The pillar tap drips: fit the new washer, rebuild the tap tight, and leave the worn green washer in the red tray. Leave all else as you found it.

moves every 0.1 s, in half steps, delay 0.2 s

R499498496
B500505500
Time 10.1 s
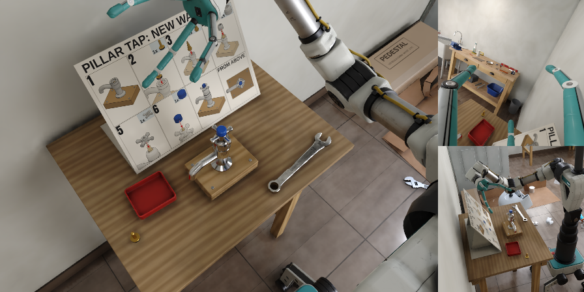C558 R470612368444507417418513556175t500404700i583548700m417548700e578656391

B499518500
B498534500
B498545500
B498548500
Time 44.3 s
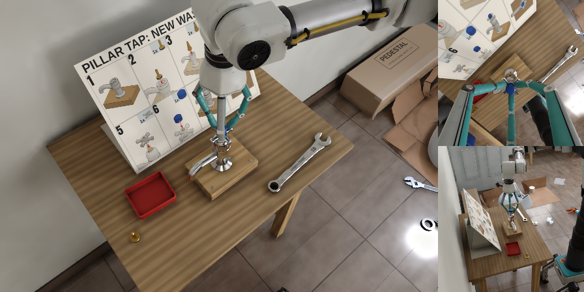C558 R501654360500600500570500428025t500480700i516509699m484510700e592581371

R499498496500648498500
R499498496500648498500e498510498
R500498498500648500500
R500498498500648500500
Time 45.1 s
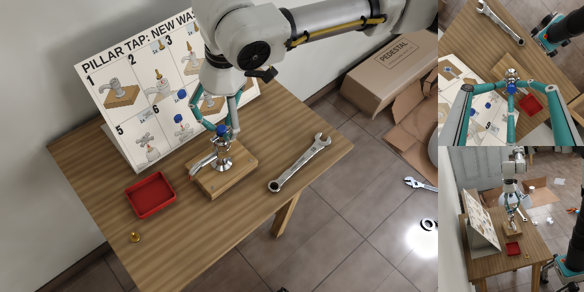C558 R501654360500600500425500434028t500479700i517510699m482510699e592586370

R499498496500648500500
R499498496500648500500
R499498496502648500500
R500498498500648500500e502512498
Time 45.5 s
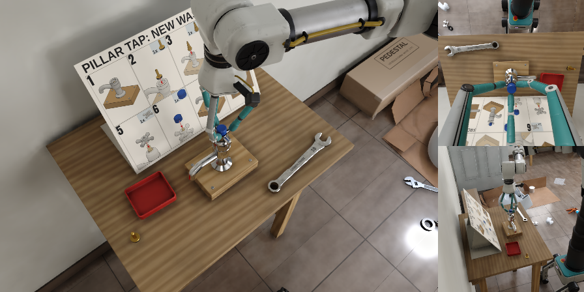C558 R501654360500600500400500508028t500479700i517510699m482510699e592588369

R499498496500648500500
R500496498500646500500
R499498496500646500500
R499498496500646500500
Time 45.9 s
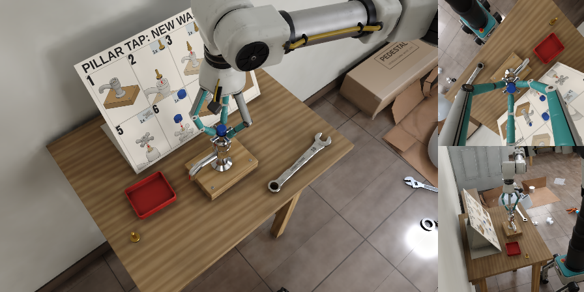C558 R501654360500600500437500578028t500479700i517510699m482510699e592590369

R499498496500648500500e499516496
R500498498500648500500
R500496498502648500500
R502498498500640500500
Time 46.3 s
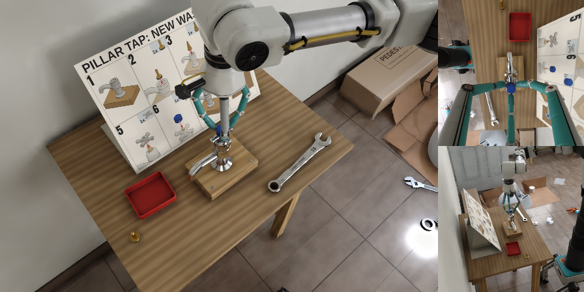C558 R501654360500600500513500599028t500479700i517510699m482510699e591593368

R499498496500602500500
R500498498500560500500
hold
hold
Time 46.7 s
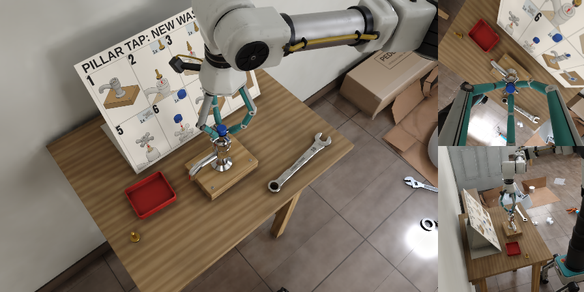C558 R501654360500600500573501568028t500479700i517510699m482510699e591596368

hold
hold
R499498496500498500500t500503500i498499500m502499500
R499498496500494500500t500506500i496498500m504498500
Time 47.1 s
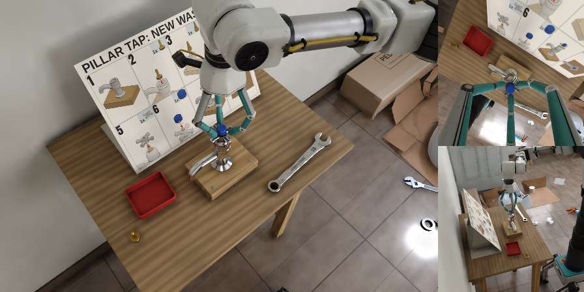C558 R501654360500600500578500563028t500479700i517510699m482510699e591596367

R499498496500486500500i496498500e503490504
R499496496502472500500t500501500i496498500m504498500
R502496498502438500500i496497500m504498500
R502498498500402500500i500499500m500501500
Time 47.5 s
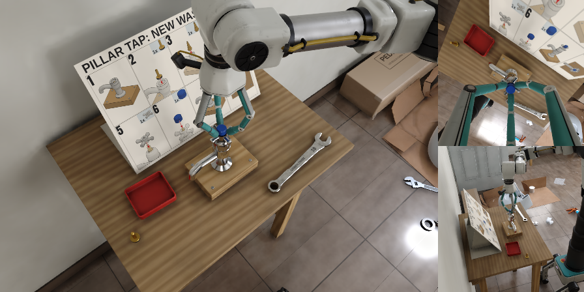C558 R501654360500600500574500568020t500483700i513508700m485508699e591595368

R500498498500374500500t500507498i495497498m504498498
R499498496500362500500t500512496i490494495m509495496
R499498496500358500500t500514495i487492494m512493495e505480505
R501496496500356500500t500513496i488490495m513493496
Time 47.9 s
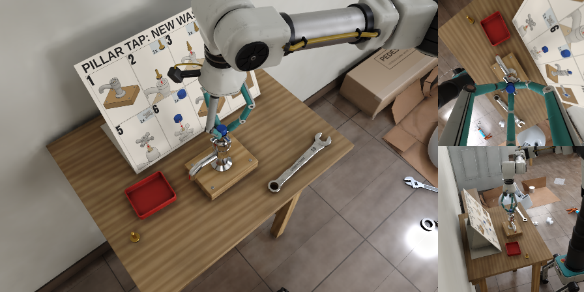C558 R501654360500600500523500597018t500484700i512508699m487508699e591593368

R502496498500354500500m512493496
R502496498500354500500i488489495
R500496498500354500500
R500496498500354500500e503480504
